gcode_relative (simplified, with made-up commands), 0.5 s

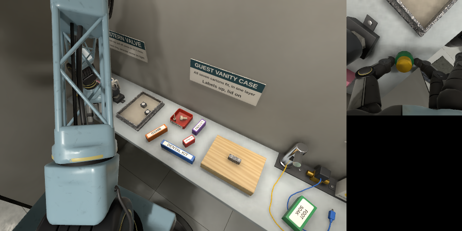R 506 462 25, 0 0 -100, -89 -45 0, 47, tips 0 -36 176, 30 124 157, 0 34 179, -30 124 157. Camera 102 -169 745, 55 29 -78, 41 -91 -5

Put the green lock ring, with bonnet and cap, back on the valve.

G91 G1 X-0.7 Y-0.4 Z14.2 A0.0 B0.0 C-0.5 S28.9
M100 (thumb) 0.0 17.2 -5.7
M100 (index) 0.0 -12.3 9.6
M100 (middle) 0.0 -26.4 -10.3
M100 (ring) 0.0 -12.5 9.6
